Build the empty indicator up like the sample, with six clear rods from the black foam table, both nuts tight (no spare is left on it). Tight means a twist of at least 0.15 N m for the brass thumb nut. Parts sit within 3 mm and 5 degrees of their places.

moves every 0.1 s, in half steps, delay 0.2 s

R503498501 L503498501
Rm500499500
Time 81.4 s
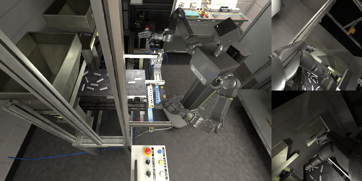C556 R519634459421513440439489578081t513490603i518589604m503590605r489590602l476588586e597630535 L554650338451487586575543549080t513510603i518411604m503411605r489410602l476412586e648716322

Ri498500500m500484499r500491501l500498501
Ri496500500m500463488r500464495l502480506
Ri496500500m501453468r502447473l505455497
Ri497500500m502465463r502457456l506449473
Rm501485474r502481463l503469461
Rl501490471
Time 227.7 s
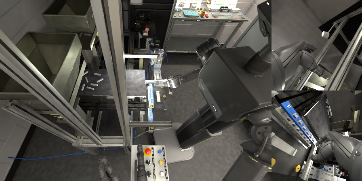C556 R561716412511588546403500524022t513515604i512563605m505537562r492534555l482533550e647651407 L496584260469487594584543533080t513510603i518411604m503411605r489410602l476412586e585650226

R543564534e496502506
R523562518e484510513
R510552509e482514508
R504538505
R501524502
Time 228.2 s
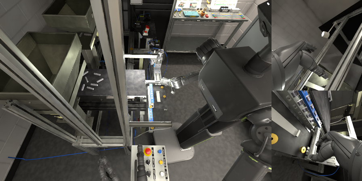C556 R570727419516587547406499534022t513515604i512563605m505537562r492534555l482533550e648650407 L496584260469487594584543533080t513510603i518411604m503411605r489410602l476412586e585650226

hold
hold
hold
hold
R503510501500502500500
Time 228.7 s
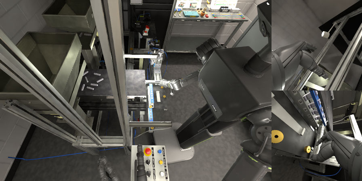C556 R570730420516587547406499534022t513515604i512563605m505537562r492534555l482533550e646651407 L496584260469487594584543533080t513510603i518411604m503411605r489410602l476412586e585650226

R503520501
R503530501499502498500
R503534501
R503532501
R502524499t500503500i501498500
R500516500t500505500i501495500
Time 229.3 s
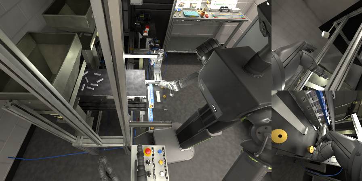C556 R570736420518586547406500535022t513515604i512563605m505537562r492534555l482533550e645654405 L496584260469487594584543533080t513510603i518411604m503411605r489410602l476412586e585650226

Ri500496500
Rt500504500i500496500
R503502501t500504500i500496500
Ri500496500
Rt500504500i500496500
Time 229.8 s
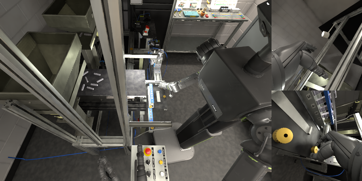C556 R570738420518586547406500535013t513521604i513558605m505537562r492534555l482533550e644655405 L496584260469487594584543533080t513510603i518411604m503411605r489410602l476412586e585650226

Rt500504500i500496500
Rt500502500i500498500
R503494501t500503499i500496499
R503484501t500508498i501492498m500500497r500500497l501501498
R501466502i501492497
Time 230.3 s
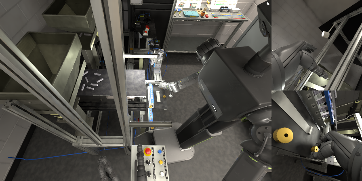C556 R570737420518587547406500535009t513524605i513555605m505537562r492534555l482533550e644655405 L496584260469487594584543533080t513510603i518411604m503411605r489410602l476412586e585650226

R500446500t500509498i501491498
R491426499500494500500m500500497r500500498l500500498e516470528
R477410497500486500500r500500498e512466543
R459406496500474500500m500500497r500500498l500500498e498466560
R440418493500466500500e482474569
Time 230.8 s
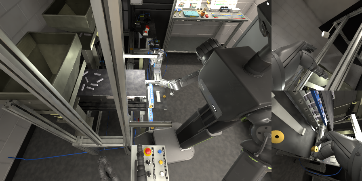C556 R568725419516587547405500531008t513524604i513554605m505537557r492534551l482533547e647650408 L496584260469487594584543533080t513510603i518411604m503411605r489410602l476412586e585650226

R429438492500458500500m500500498r500500498l500501498
R423458492500454500500
R423474492500454500500m500500498r500500498l500501498
R427484492501456502500
R433492492501460502500
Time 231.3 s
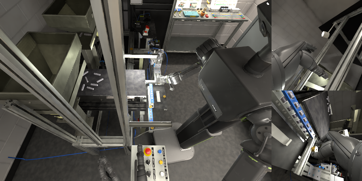C556 R555715418504587550400501506008t512524604i513554605m506537555r492534549l482534544e640647422 L496584260469487594584543533080t513510603i518411604m503411605r489410602l476412586e585650226

R443498494501466502500m500501499r500501499l500501499
R454504494500472500500
R468512496500478500500
R480516498
R491518499498492501500t501509497r499501499
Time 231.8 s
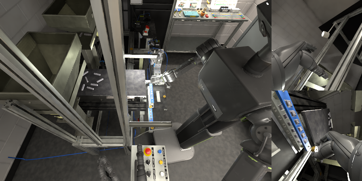C556 R543715416492586550401501483009t512525604i513554605m506538553r492535548l482536543e631646431 L496584260469487594584543533080t513510603i518411604m503411605r489410602l476412586e585650226

R497514499
hold
hold
hold
hold
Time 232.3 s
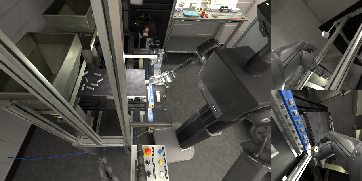C556 R541717416490587549402500479008t513525604i513554606m506538553r491536547l482536543e629647431 L496584260469487594584543533080t513510603i518411604m503411605r489410602l476412586e585650226

R503500501499500503500
R505504502498500505500
R505506502496500506500
R504508500e506500498
R503510501e499502498
R503510501499500503500e498504496
R501510502
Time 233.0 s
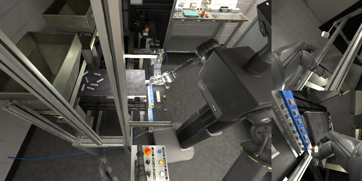C556 R542719416488587548402497479008t513525604i513554606m506538553r491536547l482536543e630647430 L496584260469487594584543533080t513510603i518411604m503411605r489410602l476412586e585650226

hold
hold
hold
hold
Rt501508498i502490497
